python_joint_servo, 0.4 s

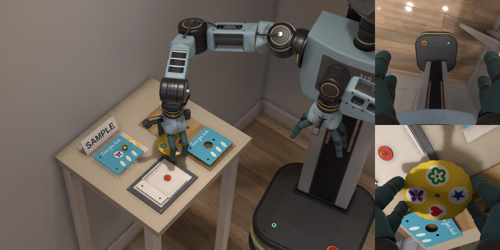R joints 55 76 -45 102 -96 101 -27, 444 -410 56, 2 0 -100, -64 -76 -1, 80, tips 19 -48 131, 19 48 131, -19 48 131, -19 -48 131. L joints 115 17 -83 102 -64 98 -1, 348 -11 204, 0 0 -100, 0 -100 0, 112, tips 19 66 131, 19 -66 131, -19 -66 131, -19 66 131. Torso joints 617. Base. Camera 1484 165 1496, -59 -30 -75, -47 88 2
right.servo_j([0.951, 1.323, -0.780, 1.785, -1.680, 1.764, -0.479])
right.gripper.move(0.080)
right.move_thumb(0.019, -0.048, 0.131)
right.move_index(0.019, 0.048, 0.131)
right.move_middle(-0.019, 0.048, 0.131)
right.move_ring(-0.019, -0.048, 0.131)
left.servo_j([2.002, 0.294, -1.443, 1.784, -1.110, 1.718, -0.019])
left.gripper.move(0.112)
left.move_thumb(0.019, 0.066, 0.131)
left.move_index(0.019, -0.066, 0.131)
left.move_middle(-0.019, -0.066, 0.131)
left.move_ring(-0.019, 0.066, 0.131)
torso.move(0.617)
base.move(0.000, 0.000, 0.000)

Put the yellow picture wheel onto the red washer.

right.servo_j([1.062, 1.012, -0.804, 1.516, -1.884, 1.837, 0.359])
right.gripper.move(0.065)
right.move_thumb(0.019, -0.042, 0.132)
right.move_index(0.019, 0.038, 0.132)
right.move_middle(-0.019, 0.037, 0.132)
right.move_ring(-0.019, -0.037, 0.132)
left.servo_j([2.002, 0.293, -1.442, 1.784, -1.109, 1.718, -0.018])
